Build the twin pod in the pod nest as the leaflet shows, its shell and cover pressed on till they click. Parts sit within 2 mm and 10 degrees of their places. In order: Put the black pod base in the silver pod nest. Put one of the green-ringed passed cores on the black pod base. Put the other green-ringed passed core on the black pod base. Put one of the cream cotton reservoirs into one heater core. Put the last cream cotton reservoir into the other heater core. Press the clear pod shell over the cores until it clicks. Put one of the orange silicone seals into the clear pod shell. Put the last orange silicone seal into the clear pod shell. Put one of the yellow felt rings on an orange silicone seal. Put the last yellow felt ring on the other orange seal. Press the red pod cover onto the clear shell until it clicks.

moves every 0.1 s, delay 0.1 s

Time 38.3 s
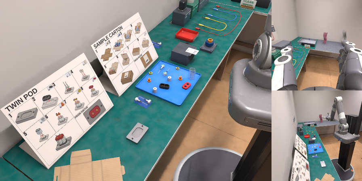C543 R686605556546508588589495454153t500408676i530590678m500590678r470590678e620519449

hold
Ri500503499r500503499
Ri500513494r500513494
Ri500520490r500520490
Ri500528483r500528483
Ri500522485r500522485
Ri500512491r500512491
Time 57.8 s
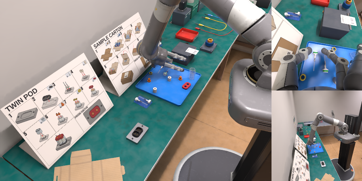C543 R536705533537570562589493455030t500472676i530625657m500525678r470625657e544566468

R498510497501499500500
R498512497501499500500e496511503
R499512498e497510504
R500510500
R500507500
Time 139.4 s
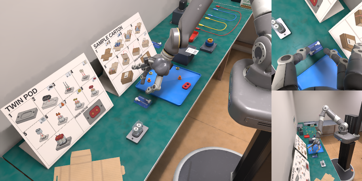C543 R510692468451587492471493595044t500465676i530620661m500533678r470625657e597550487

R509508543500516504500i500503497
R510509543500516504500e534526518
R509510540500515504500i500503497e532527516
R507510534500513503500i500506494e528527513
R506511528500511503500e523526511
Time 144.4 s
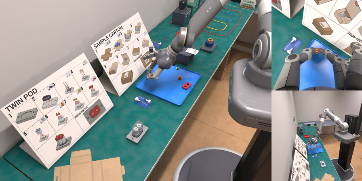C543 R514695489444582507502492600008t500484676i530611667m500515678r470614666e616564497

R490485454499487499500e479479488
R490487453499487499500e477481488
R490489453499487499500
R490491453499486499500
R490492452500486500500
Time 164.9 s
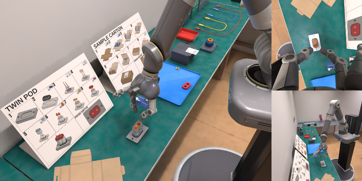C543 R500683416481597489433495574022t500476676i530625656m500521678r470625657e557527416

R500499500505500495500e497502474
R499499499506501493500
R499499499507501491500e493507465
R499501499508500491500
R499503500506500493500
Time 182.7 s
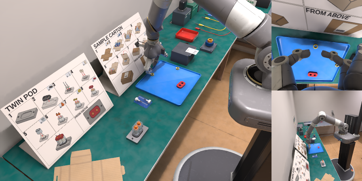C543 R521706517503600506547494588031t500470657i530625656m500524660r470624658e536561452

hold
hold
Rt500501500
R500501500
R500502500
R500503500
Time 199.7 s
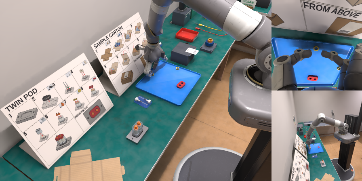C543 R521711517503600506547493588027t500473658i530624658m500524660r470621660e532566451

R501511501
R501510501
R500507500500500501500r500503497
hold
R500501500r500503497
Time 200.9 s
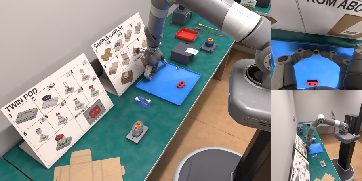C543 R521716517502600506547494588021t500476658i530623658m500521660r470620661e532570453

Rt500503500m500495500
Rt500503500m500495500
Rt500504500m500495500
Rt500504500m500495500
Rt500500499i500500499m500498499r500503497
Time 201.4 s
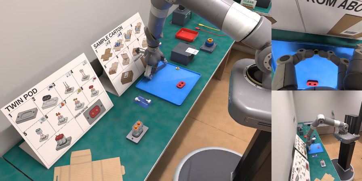C543 R521716517502600506547494588012t500480658i530623658m500515661r470621660e532570453

Rt500500499i500498502m500497498r500500499
Ri500496503r500498501
Rt500503499i500497502m500496498r500499501
Rr500501499
hold
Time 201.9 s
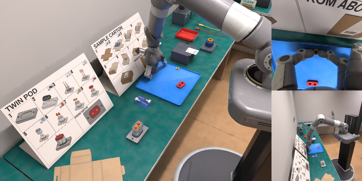C543 R521716517502600506547494588011t500480658i530616664m500514660r470615665e532570453

R500499500i500503497r500500499
R500498500t500502499r500497502
R500496500r500495504
R500493500i500505496r500495504
R500488500
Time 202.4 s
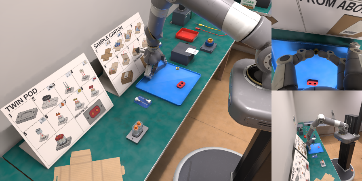C543 R521715517502600506547494588010t500481658i530611668m500514660r470615665e532569453

R500484498r500499500
R499480492499497500500
R497477484498493500500r500499500
R494477475498489501500
R492479467497486501500
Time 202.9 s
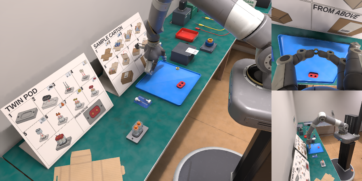C543 R520706513501600505543495590010t500481658i530612668m500514660r470611667e534561449

R492482462497485501500
R491485459497484502500
R491487459497483502500
R491489459497483502500
R490490459497484503500
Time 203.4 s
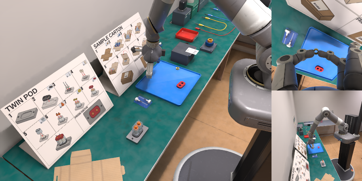C543 R515696493497600500514500599010t500481658i530612668m500514660r470610668e541547440

R490491459497484503500
R491492459498483503500
R491493459498483503500
R491493459498483503500
R491494459498483503500
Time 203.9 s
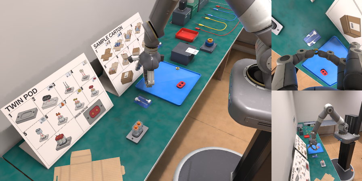C543 R510691469492600495481503598010t500481658i530612668m500514660r470610668e548538434

R491495458498484504500
R490496458498484504500
R491497459499483504500
R491497459499483505500
R490498458499484505500
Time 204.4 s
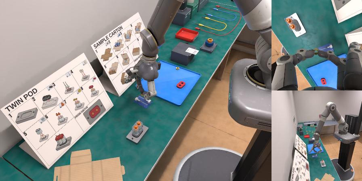C543 R504689446488599490450503587010t500481658i530612668m500514660r470610668e552533429

R491499459499484505500
R490500459499484505500
R491501460499484505500
R492504463499485505500
R493507468500487505500
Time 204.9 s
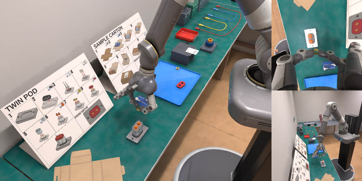C543 R499689423483597484425498566010t500481658i530612668m500513660r470610668e553532428

R495511477500491503500
R497518487499495502500
R498519495
R500515500
R501509500
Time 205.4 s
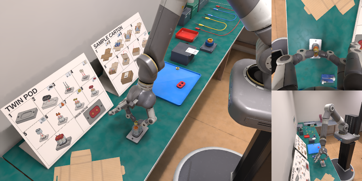C543 R496696412480596481416494554010t500481658i530612668m500513660r470610668e547538432

hold
hold
hold
R499500501
R499501502500500499500
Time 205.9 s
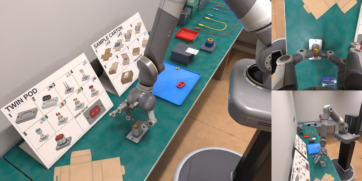C543 R497698412480596481416494555010t500481658i530612668m500513660r470610668e546540435

hold
R500501500
hold
R500502500
hold
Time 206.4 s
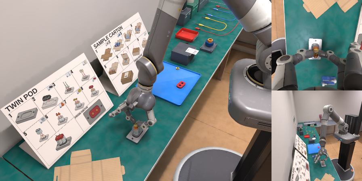C543 R496699412481596481416494555010t500481658i530612668m500513660r470610668e545540434

R499501499
hold
R500501499
R500501499502500499500
R499501499503500498500
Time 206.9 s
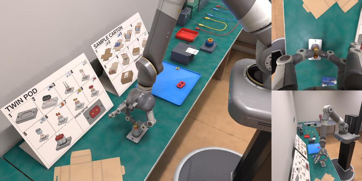C543 R496700412481596481416494555010t500481658i530612668m500513660r470610668e544541434

R499501498505500496500
R499501499507500495500
R499501498509501495500
R499501498510501495500e496503444
R499502499509500494500
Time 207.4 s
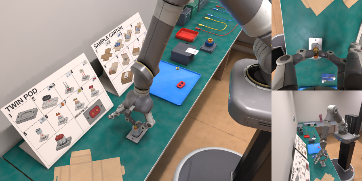C543 R496700411488599491416495555010t500480658i530612668m500513660r470610668e541540414

R499501500509500495500
R500501500506501497500
hold
hold
R500501501501499500500
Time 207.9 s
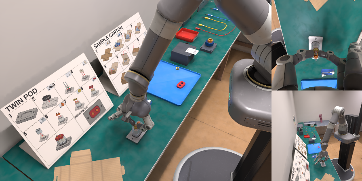C543 R496701411495600502417494555010t500480658i530612668m500513660r470610668e540543396

hold
hold
hold
hold
hold
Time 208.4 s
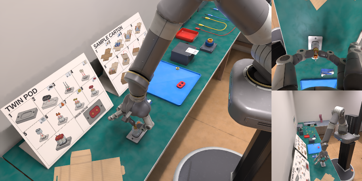C543 R496701411495600503416494554010t500480658i530612668m500514660r470610668e540543395

hold
hold
Rt500502499i500503498m500498499
Rt500501500i500501500m500499500
R500499500t500499500m500501500
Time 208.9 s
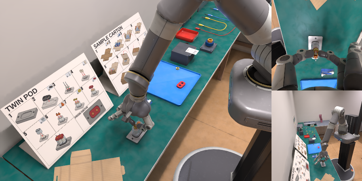C543 R496701411495600503416494554011t500480658i530612668m500514660r470610668e540543395

Rt500497500m500503500
hold
Rt500499500i500504497m500504500r500505497
Ri500508494r500510493
Rt500501500i500510492r500511492
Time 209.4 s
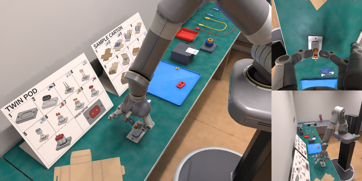C543 R496701411495600503416494554016t500478658i530613667m500517660r470611667e540543395

Ri500508493r500509493
Rt500501500
R500501500i500504496r500503497
hold
R500502500i500503497
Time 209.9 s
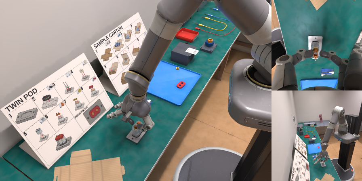C543 R496701411495600503416494554017t500479658i530620661m500519660r470623658e540543395

R500502500
hold
R500501500i500503497
R500500500i500506494
R500496500
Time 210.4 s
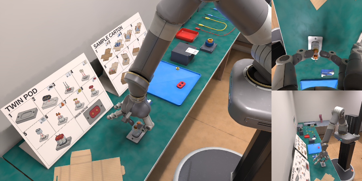C543 R496702411495600503416494554017t500479658i530618663m500519660r470624657e540543395

R501491500i500507494
R501487500
R500485500i500504497
R500487500i500503497
R500492500i500501499
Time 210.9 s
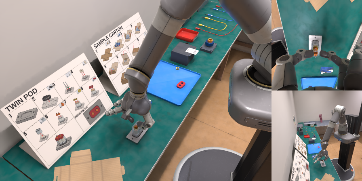C543 R496696411494600503416494554017t500479658i530624658m500519660r470624657e543540394

hold
hold
R502496504t500498500m500502500
R505491509t500495500m500505500
R509491517499501500500m500505500
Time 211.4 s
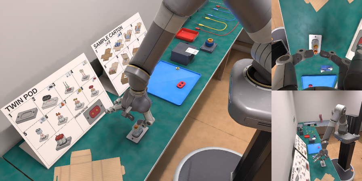C543 R496694412495600503416494554017t500479658i530625657m500519660r470624657e545538394

R513493525
R517495534
R521496540500501500500
R523498543t500499500
R523499545501501499500
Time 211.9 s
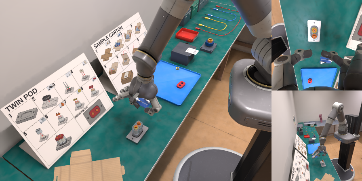C543 R504690427494600502417494555026t500474658i530625657m500524660r470624657e549533406

R524500547501502499500
R524500546
R525501546500501500500
R524502546500501500500
R524503546
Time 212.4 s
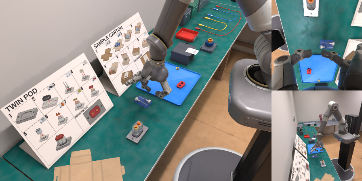C543 R519690456495600503418494557027t500474658i530625657m500524660r470624657e554531429

R524504546500501499500
R524504546500502500500
R524504546
R525505546501501500500
R524506546
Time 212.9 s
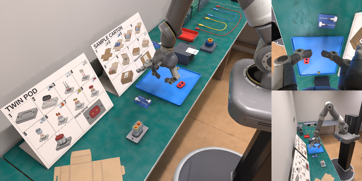C543 R531692479495600502419494559027t500474658i530625657m500524660r470624657e559533444

R523507546500501499500
R524507546500502500500
R524508546501502500500
R524509545e509514526
R523510543501501500500e509515526
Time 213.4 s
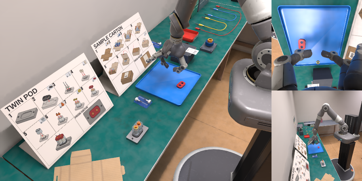C543 R545696504495600503421495560027t500474658i530625657m500524660r470624657e566539462

R521511541
R519512537500501500500
R517513531
R513514523501501500500
R508514516
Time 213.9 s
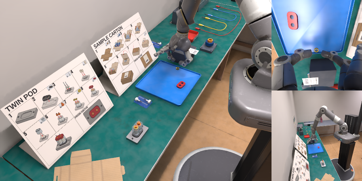C543 R556703526496600502421495562027t500474658i530625657m500524660r470624657e571548476

R504513509
R501511503
R500506500
hold
hold
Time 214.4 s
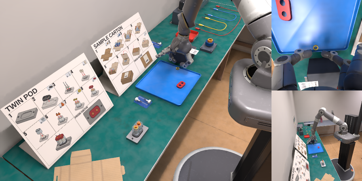C543 R558709530496600503422495562027t500474658i530625657m500524660r470624657e572554481

hold
R500505500
R500510500
R500513500
R501514500501500501500
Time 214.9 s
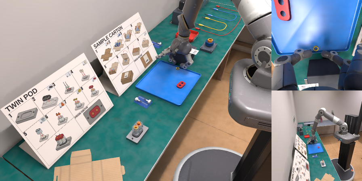C543 R558711530496600503422495562027t500474658i530625657m500524660r470624657e572555482

R501511500
R500507500
hold
hold
hold
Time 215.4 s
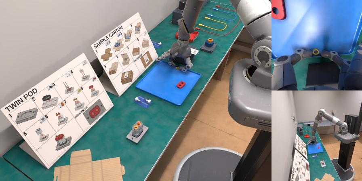C543 R558716530495600504422493562027t500474658i530625657m500524660r470624657e572559485

hold
Rt500504500m500495500
Rt500505500
Rt500505500m500495500
Rt500504500m500495500
Rt500503500m500495500
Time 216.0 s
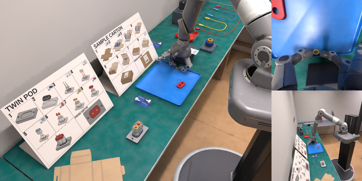C543 R558716530495600504422493562018t500478658i530625657m500519660r470624657e572559485

Rt500503500m500495500
Rt500504500m500495500
Rt500501500m500498500
R500501500t500501499i500498502m500497498r500498502
Ri500495504r500495504
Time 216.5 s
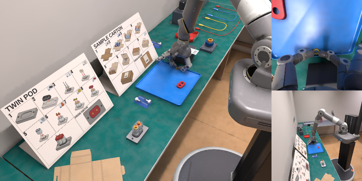C543 R558716531495600504422493562011t500481659i530624657m500515661r470624657e572559485

Ri500494505r500494505
Ri500495504m500497498r500493505
Ri500494505r500494504
Ri500494505r500495504
hold
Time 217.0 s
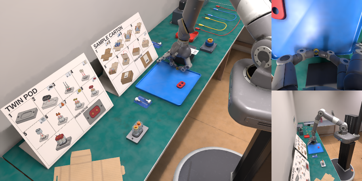C543 R558716531495600504422493562011t500480658i530618663m500514660r470615664e572559485

R500499500t500502499i500498501m500497499r500497502
R501497500i500500499r500496503
R501494500i500499500
R500491500i500496503m500497499
R499487499
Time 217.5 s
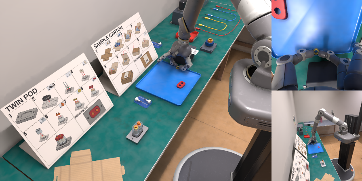C543 R558714531495600504422493562011t500480658i530615664m500514660r470611667e573558485

R497482496
R494479489499499500500
R489477479498499500500
R484478470498499501500
R481481462498499501500
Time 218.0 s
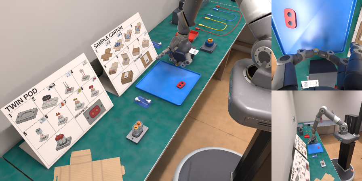C543 R554702522494600502421494561010t500480658i530611668m500514660r470610668e572546475

R479483458497499501500
R477485456497499502500
R477488456497499502500
R477489456497499501500
R476490455497499501500
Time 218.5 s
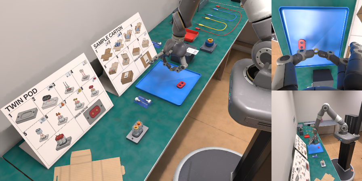C543 R543695500491600499420494560010t500480658i530611668m500514660r470610668e570538464

R476491454497499502500
R477492455497498502500
R478493455497498502500
R477494454497499502500
R476495454497499502500e492495480
